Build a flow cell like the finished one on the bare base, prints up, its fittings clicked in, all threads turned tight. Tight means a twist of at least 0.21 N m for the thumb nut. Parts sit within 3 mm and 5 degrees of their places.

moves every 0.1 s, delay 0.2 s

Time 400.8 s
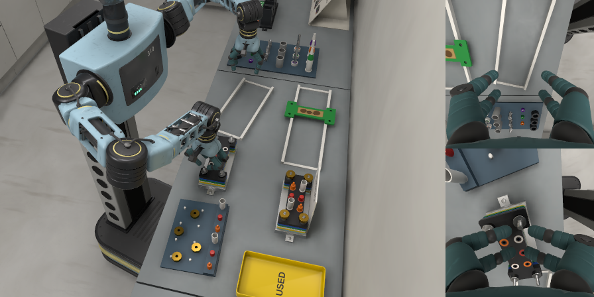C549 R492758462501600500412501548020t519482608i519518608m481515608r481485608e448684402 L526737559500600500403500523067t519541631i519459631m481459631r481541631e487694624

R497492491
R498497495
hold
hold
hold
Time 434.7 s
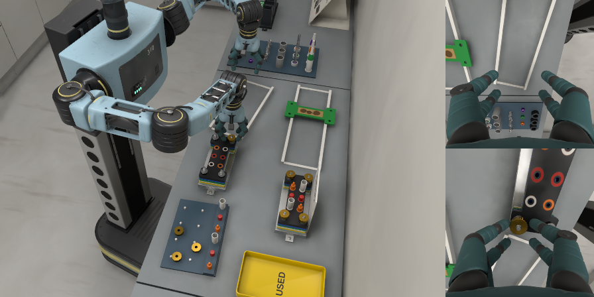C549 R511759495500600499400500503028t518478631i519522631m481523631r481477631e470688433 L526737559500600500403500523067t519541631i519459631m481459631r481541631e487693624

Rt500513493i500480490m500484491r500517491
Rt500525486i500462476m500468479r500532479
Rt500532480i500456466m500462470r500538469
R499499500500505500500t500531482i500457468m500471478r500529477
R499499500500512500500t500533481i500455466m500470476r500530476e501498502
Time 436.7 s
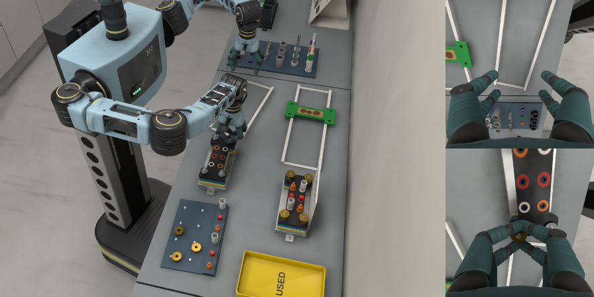C549 R512759492499600498405500530000t519500623i519505627m481504626r481495626e470689432 L525736559500600500403500523067t519541631i519459631m481459631r481541631e487693624

R500500500500500500500i500464469m500466472
Rr500535471
R499500501t499515490m500467471r500534471
Ri500465468
R499500500t499514489m500468471r500533471
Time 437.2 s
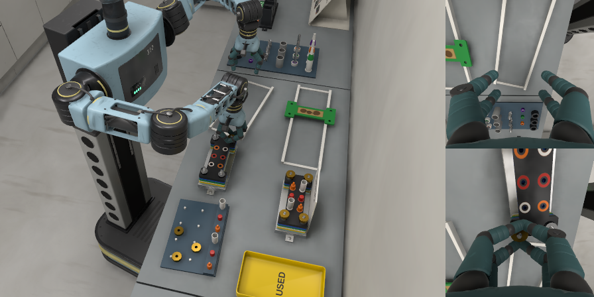C549 R512759492499600497405500531000t519501624i519505628m481504627r481495627e470689432 L526736559500600500403500523067t519541631i519459631m481459631r481541631e487693624

Ri500466468
Rt499513489m500469471r500532471
Ri500467468m500470471r500531470
Rt499512490i500469470
Rt500512490m500472472r500530471
Rt500509491i500472473m500474475r500527474
Rt500497500i500486489m500489490r500513489
Rt500479507i500512503m500513504r500488503
R500498499t500472508i500526507m500526507r500474506
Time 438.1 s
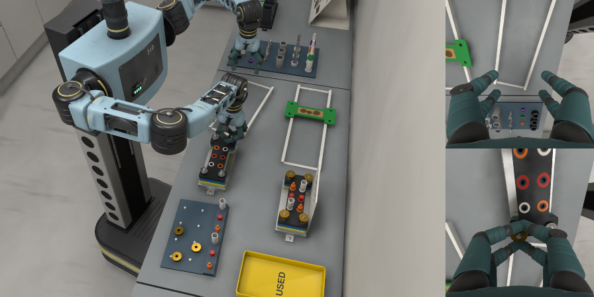C549 R512759492499600497405500531000t519498620i519505626m481504624r481495625e470689431 L526737559500600500403500523067t519541631i519459631m481459631r481541631e487693624

Rt499472508i500529508m500525507r500474507
Rt499487504i500518504m500516504r500483504
Rt500498501i500505500m500505501r500495501
Rt500504500i500498499m500499500r500501500
Rt500505500i500496499r500503500
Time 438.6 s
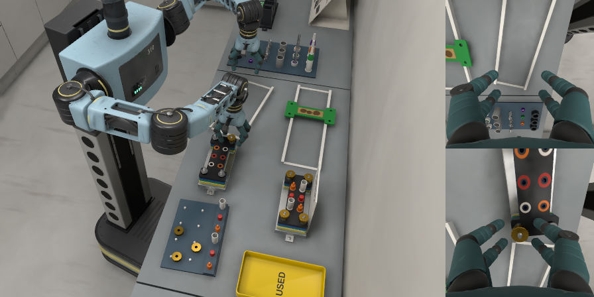C549 R512759492499600497405500531046t519468630i519530633m481529631r481470631e470689431 L526737559500600500403500523067t519541631i519459631m481459631r481541631e487693624

Rm500497500r500503500
Rt500502500i500497499r500503500
Rt500502500m500498500
Rt500502501r500502500
Ri500499500m500499500r500502500
Ri500499500m500499500
R499499505502495499500m500499500
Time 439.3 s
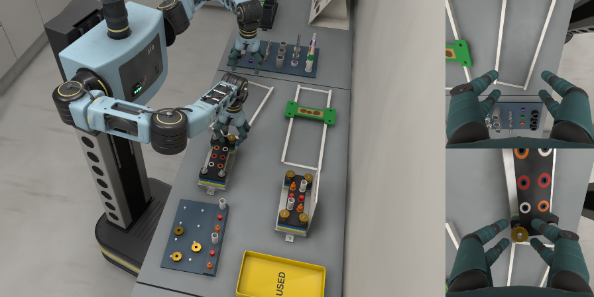C549 R512759492499600497405500531034t519475631i519526631m481526631r481474631e470689431 L526737559500600500403500523067t519541631i519459631m481459631r481541631e487693624

R501498517504484498500i500499500m500499500r500501500
R502498526504473498500t500501500i500498500m500498500r500501500
R500498522503467498500m500499500
R497499511501469499500i500499500m500499500
R496499503501479499500
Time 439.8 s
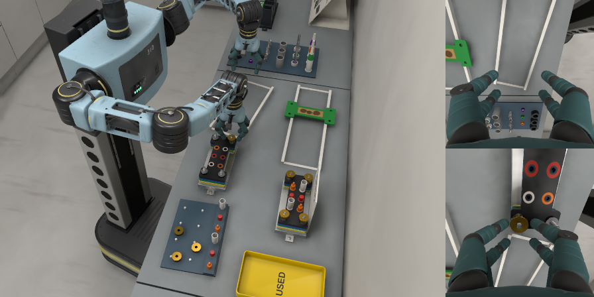C549 R512759497501600501401500512032t519476631i519524631m481524631r481476631e470689433 L526736559500600500403500523067t519541631i519459631m481459631r481541631e487693624

R497499499
hold
hold
hold
hold
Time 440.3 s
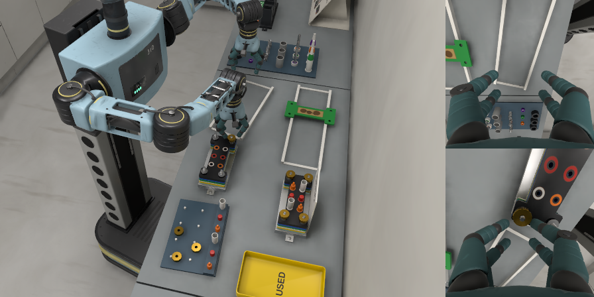C549 R512759499501600502401501488031t519476631i519524631m481524631r481476631e471690434 L526736559500600500403500523067t519541631i519459631m481459631r481541631e487693624

Rt500504500i500496500m500497500r500503500
Rt500512500i500488500m500488500r500512500
Rt500512500i500488500r500512500
Rt500504498i500491497m500493498r500507498
Rt500510493i500475487m500481489r500519489
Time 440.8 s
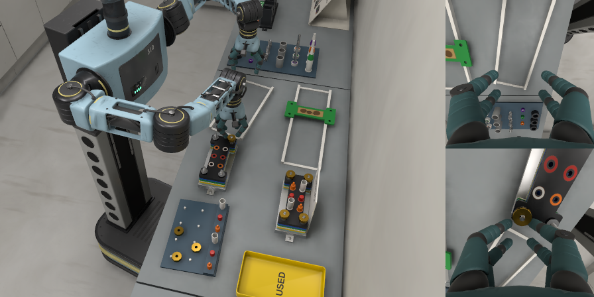C549 R512758499501600502401501488020t519484631i519520632m481517631r481482631e471690434 L526736559500600500403500523067t519541631i519459631m481459631r481541631e487693624

Rt500521486i500460473m500468477r500533477
Rt500524484i500457467m500467473r500534473
R499499498500500500500t500523486i500461470m500470476r500531476
Rt500517490i500464471m500468475r500532474
Rt500516491
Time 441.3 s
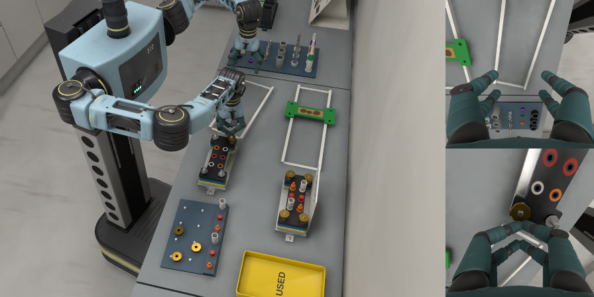C549 R511759501501600502401501488000t519498623i519507627m481505625r481495626e471690435 L525737560500600500403500523067t519541631i519459631m481459631r481541631e487693624

Rt500514493i500465472
Rt500515492i500464470m500468474r500533474
Rm500467473r500533473
R501501494r500533473
R501501494499500499500t501507496i500472479m500475483r500525483
R501502494t501490504i500495495m500498498r500503498
Rt501476508i500515502m500518504r500483504
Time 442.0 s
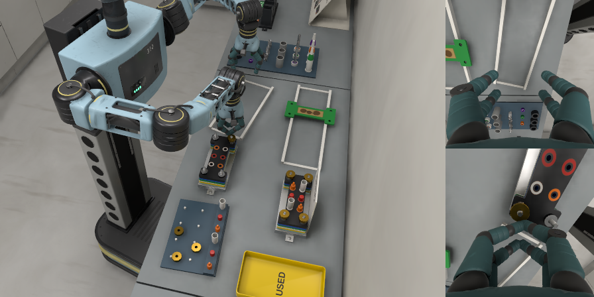C549 R511758501501600502401501488000t518501623i519506628m481504626r481495626e471690434 L526736560500600500403500523067t519541631i519459631m481459631r481541631e487693624

Rt500473508i500520503m500520504r500480504
Rt500474506i500522504m500517504
Rt500488502i500517502
R498493500500502500500t500499500i500506500m500504501
R497486502500506500500t500503500i500499500
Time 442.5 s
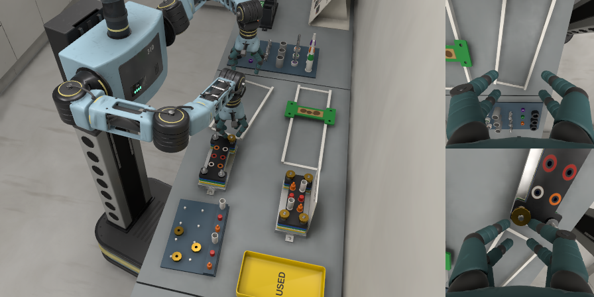C549 R512759499501600502401502489032t518474631i519523631m481521630r481478630e471690434 L526737559500600500403500523067t519541631i519459631m481459631r481541631e487693624

R498484501500512500500t500504499i500496499
R499487500500518500500t500502500i500496500
R499491499500523500500
R499492498500525500500
R499493498500525500500
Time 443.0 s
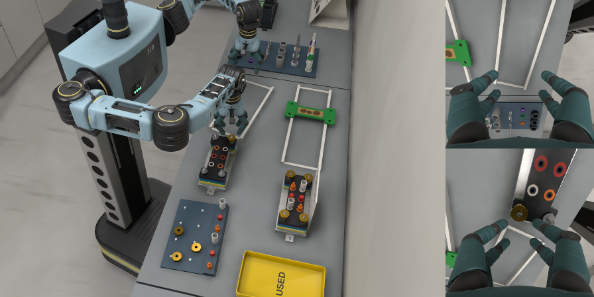C549 R511755499502600501400502500036t518474631i519527631m481525631r481475631e471689434 L526736559500600500403500523067t519541631i519459631m481459631r481541631e487693624

R499494498500525500500
R499494498500524500500e500496500
R499495497500525500500e500495500
R499495497500525500500e500495500
R499496496500525500500e500497500
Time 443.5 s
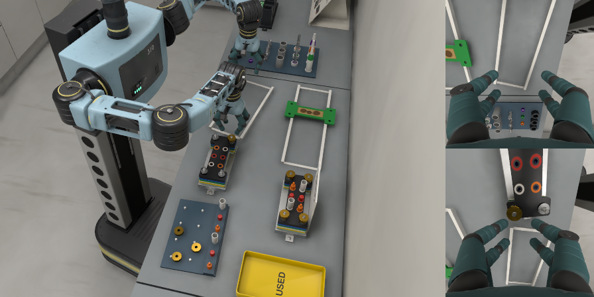C549 R512752499502600501406502535035t518474631i519526631m481525631r481475631e470688433 L526736559500600500403500523067t519541631i519459631m481459631r481541631e487693624

R499495496500525500500e500497500
R499496495500525500500e499497498
R499496495500524500500
R499497494500524500500
R500497494500524500500
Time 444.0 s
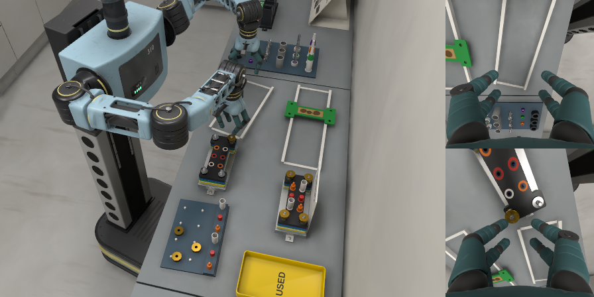C549 R512750497502600500425502567035t518474631i519526631m481525631r481475631e470686433 L526737559500600500403500523067t519541631i519459631m481459631r481541631e487693624

R500497493500525500500
R500498493500525500500
R500498493500525500500
R500498493500525500500
R500498493500525500500
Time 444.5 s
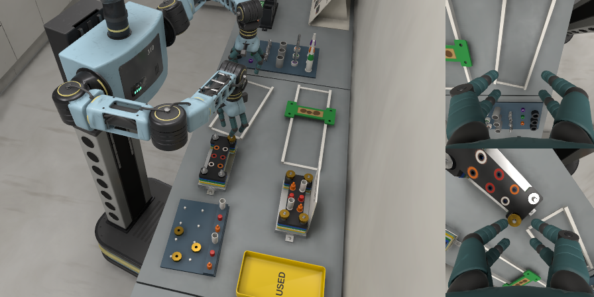C549 R512749495502600499454501589035t518474631i519526631m481525631r481475631e470685431 L526736559500600500403500523067t519541631i519459631m481459631r481541631e487693624

R499498493500525500500e499495498
R499498493500524500500
R500498493500524500500
R500498492500524500500
R500498492500525500500
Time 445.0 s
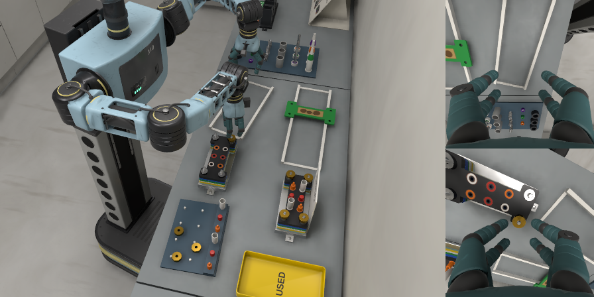C549 R513749492501600499489501599035t518474631i519526631m481525631r481475631e469684430 L526736559500600500403500523067t519541631i519459631m481459631r481541631e487693624

R500498492500525499500
R500498493500525499500
R500498493500525500500
R499499493501525500500
R499500493501525500500
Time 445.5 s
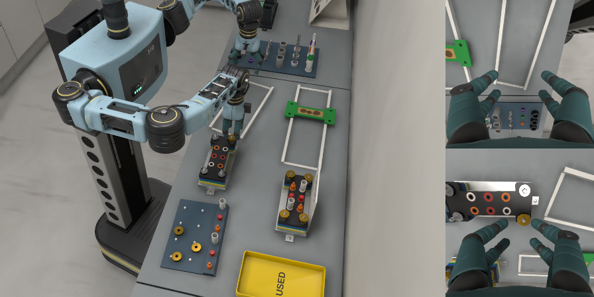C549 R513748489501600498525501597035t518474631i519526631m481525631r481475631e468684428 L526737559500600500403500523067t519541631i519459631m481459631r481541631e487693624

R499500494500524500500e499499498
R500501495500524500500e499496499
R500502496500525500500e499497499
R499503497500525499500
R499503497500525499500
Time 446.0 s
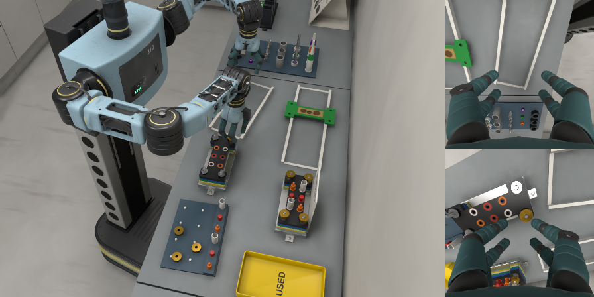C549 R514748486500600498557501582035t518474631i519526631m481525631r481475631e467683427 L526736559500600500403500523067t519541631i519459631m481459631r481541631e487693624

R499504498500524500500
R499505499501525500500
R499506499501525500500
R498506500500523499500
R498506499500521499500
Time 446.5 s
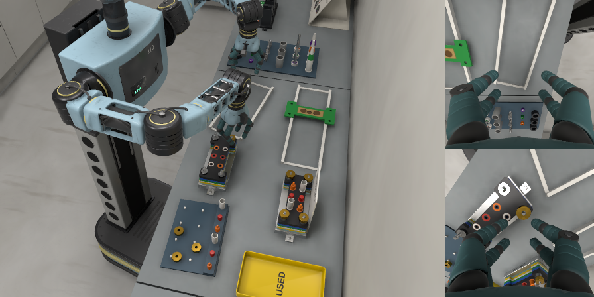C549 R514750486500600499583501556035t518474631i519526631m481525631r481475631e467684426 L526736559500600500403500523067t519541631i519459631m481459631r481541631e487693624

R498506500500516500500
R499506499500511500500
R499504500
hold
hold
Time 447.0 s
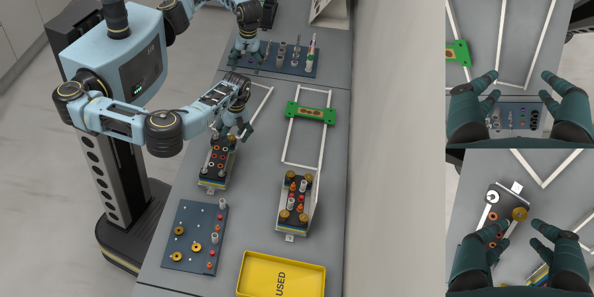C549 R514753486500600499595500530035t518474631i519526631m481525631r481475631e467685426 L526737559500600500403500523067t519541631i519459631m481459631r481541631e487693624

hold
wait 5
R497506502
R496511504
R495515504
R497513503e501502503
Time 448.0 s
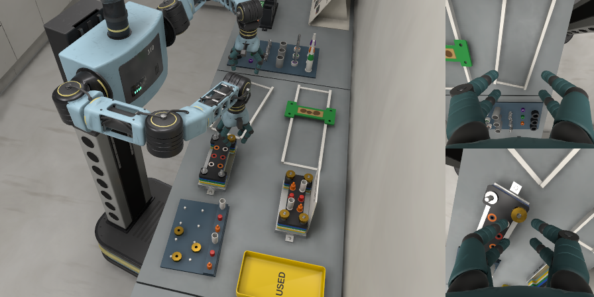C549 R514753486500600499596500529035t518474631i519526631m481525631r481475631e467686426 L526737559500600500403500523067t519541631i519459631m481459631r481541631e487693624

Re501502502
R499504500
hold
Rt500507500i500494500m500494500r500505501
Rt500502499i500498499m500498499r500501500
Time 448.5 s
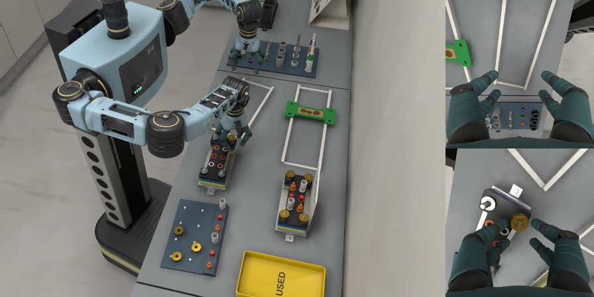C549 R513758487500600499596500529035t518474631i519526631m481525631r481475631e468687427 L526737559500600500403500523067t519541631i519459631m481459631r481541631e487693624

Rt500505498i500492498m500492498r500507498
Rt500505500i500495500m500495500r500505500
Rt500503501i500500501m500497501
Rt500498501i500502501m500497501r500503501
Rm500496501r500504501
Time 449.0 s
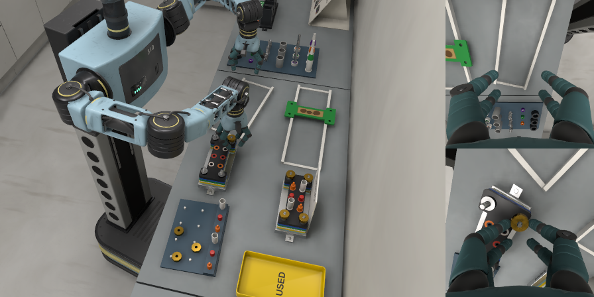C549 R513758487500600499596500529025t518480630i519521631m481519630r481480630e468688427 L526737559500600500403500523067t519541631i519459631m481459631r481541631e487693624

Rt500504499i500494499m500496499r500503499
Rt500509498i500489497m500493497r500507497
Rt500507498i500491497m500496497r500505497
Rt500507498m500497498
Ri500491498
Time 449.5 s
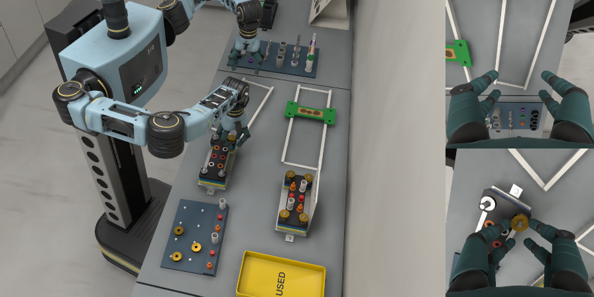C549 R513759487500600499596500529024t518480631i519520631m481514630r481486630e468688427 L526737559500600500403500523067t519541631i519459631m481459631r481541631e487693624

Rm500499500r500501500
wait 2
Rt500514495i500479492m500489495r500511495
Rt500525488i500464480m500474484r500526484
Rt500534481i500453466m500465473r500535473
Rt500533480i500453465m500468474r500532474
R497498501501505500500t501533481r500532474
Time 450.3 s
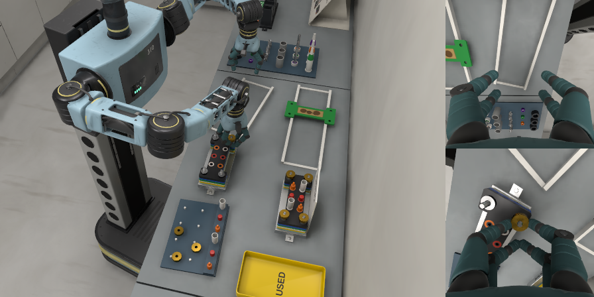C549 R513759487500600498596500529020t518482630i519519631m481505626r481495626e468688427 L526737559500600500403500523067t519541631i519459631m481459631r481541631e487693624

R496498502501512500500i500454465m500468474
R495498502501519500500
R494498502500522500500
R499499501500495500500
R501499502500488500500
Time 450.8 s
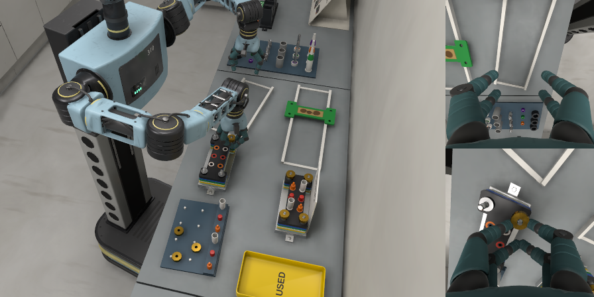C549 R513759486500600499599500516017t518484630i519517631m481504626r481495626e468688427 L526736559500600500403500523067t519541631i519459631m481459631r481541631e487693624

hold
R499499503
hold
hold
R499499501500500500500
hold
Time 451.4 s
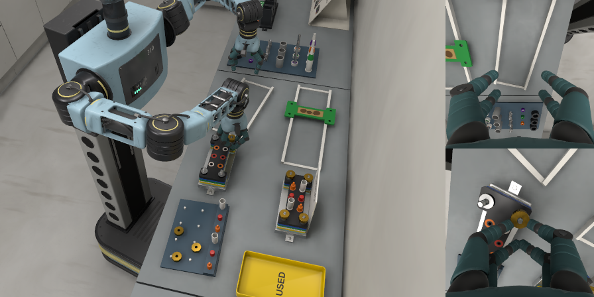C549 R513759485500600498597500523015t519485630i519517631m481504626r481495626e468688427 L526736559500600500403500523067t519541631i519459631m481459631r481541631e487693624

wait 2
Rt500522489i500465479m500476483r500524483
Rt500507498i500489496m500492496r500508496
Rt500499500i500502500m500502500r500498500
Rt500497500i500503500m500504500r500496500
R498500501t500495500i500505500m500508501r500492501
Rt500494500i500506500m500512502r500488502
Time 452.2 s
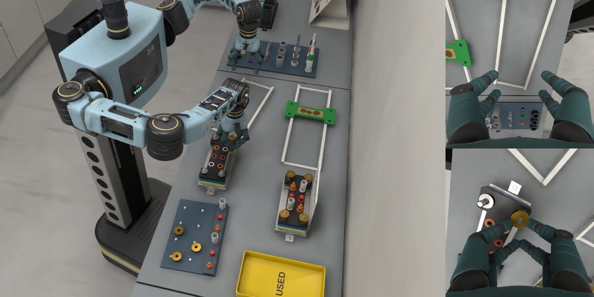C549 R513759485500600498597500523019t518483630i519518631m481506627r481493627e468688427 L526737559500600500403500523067t519541631i519459631m481459631r481541631e487693624

Rt500493501i500504500m500513503r500488503
Rt500498501m500510503r500491503
Rm500507502r500494502
Rm500503501
Rm500502501r500498501
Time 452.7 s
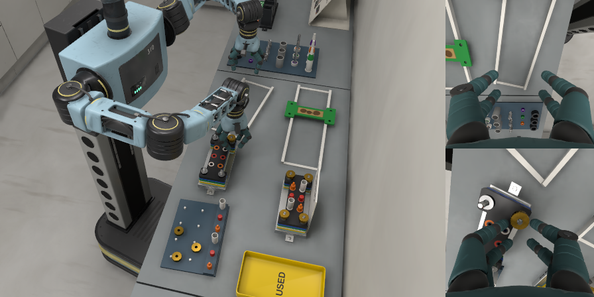C549 R513759486500600498597500523032t518476631i519524631m481521630r481479630e468688426 L526737559500600500403500523067t519541631i519459631m481459631r481541631e487693624

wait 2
R500500504501488500500
R501500507502477500500
R502500508502467500500
R502500506501467500500
R501499503501476500500
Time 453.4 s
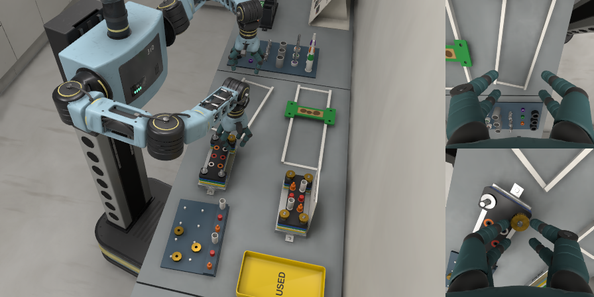C549 R514759487500600500593500537031t518476631i519524631m481524631r481477631e468689427 L526737559500600500403500523067t519541631i519459631m481459631r481541631e487693624

R500499501500487500500
hold
hold
hold
Rt500506500i500494500m500494500r500506500
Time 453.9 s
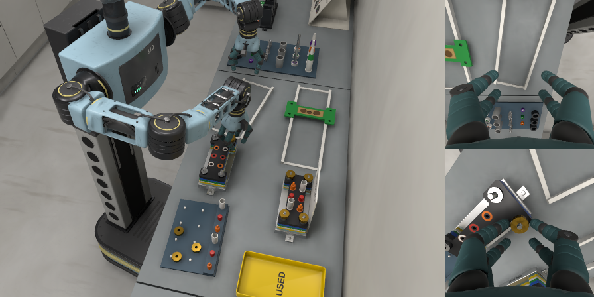C549 R514759488500600500579500561031t518476631i519524631m481524631r481477631e468690428 L526737559500600500403500523067t519541631i519459631m481459631r481541631e487693624

Rt500512500i500488500m500488500r500512500
Rt500511500
Rt500506498i500491497m500491497r500508497
Rt500518490i500472485m500476486r500523486
Rt500529481i500457469m500464472r500536472
R499500500500501500500t500531480i500455466m500468473r500533473
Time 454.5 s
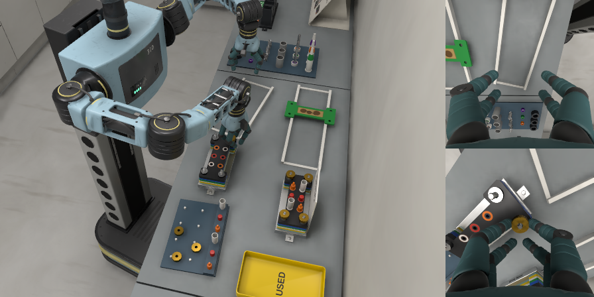C549 R514759488500600500580500561021t518482632i519519632m481511630r481489630e468690428 L526736559500600500403500523067t519541631i519459631m481459631r481541631e487693624

R498499499500508500500m500471475r500530475
R497499498500515500500t500531482i500457467m500471476r500530476
R496498498500521500500e499497498
R496499498500523500500e499496498
R496499498500524500500
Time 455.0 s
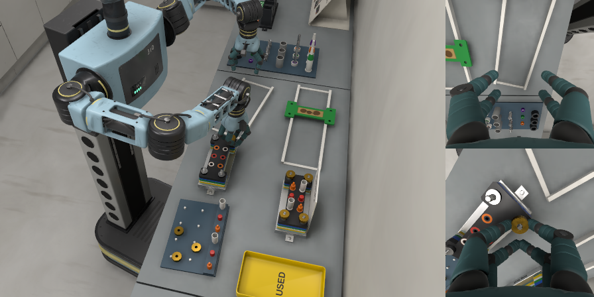C549 R514759488500600500585500553018t518483630i519518631m481504626r481495626e468690428 L526736559500600500403500523067t519541631i519459631m481459631r481541631e487693624

R496499498500524500500
R497499498500520500500
R497499499500515500500
R500500500500494500500
hold
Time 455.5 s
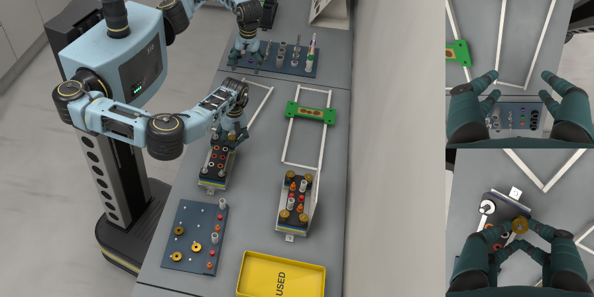C549 R513759488500600500597500525019t516483630i519518631m481504626r481495626e468689427 L526737559500600500403500523067t519541631i519459631m481459631r481541631e487693624

hold
R499499500
hold
R498499500500504500500t502530483i499456467
R498499499500508500500i499456467
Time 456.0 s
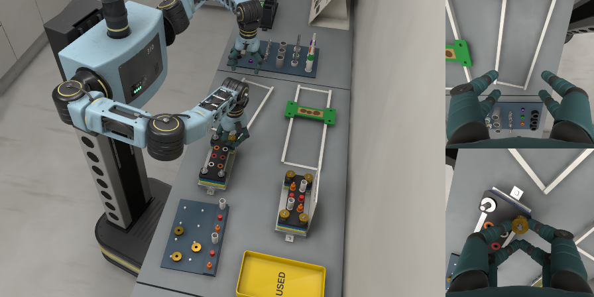C549 R513759488500600500595500532018t517483630i519518631m481504626r481495626e468689427 L526737559500600500403500523067t519541631i519459631m481459631r481541631e487693624

R498499499500509500500i499456467
R498499500500507500500i498456467
Ri498456467
Ri498456466
Ri498456466
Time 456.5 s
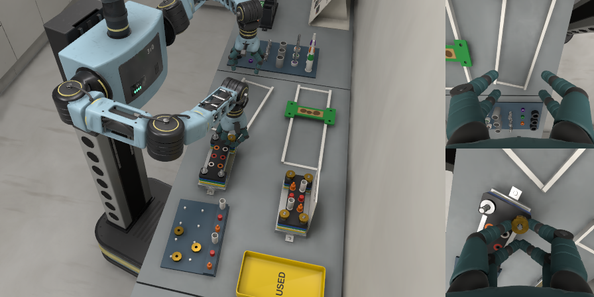C549 R513759488500600500597500525019t517483630i519518631m481504626r481495626e468690427 L526737559500600500403500523067t519541631i519459631m481459631r481541631e487693624

R499499500500500500500i498456466
Ri498456466
Ri498456466
Ri498456466
Ri498456466
Rt501519491i498470483m500481487r500520487
R498500500t500503499i500494498m500496498r500504498
Rt500498500i500502500m500502500r500498500
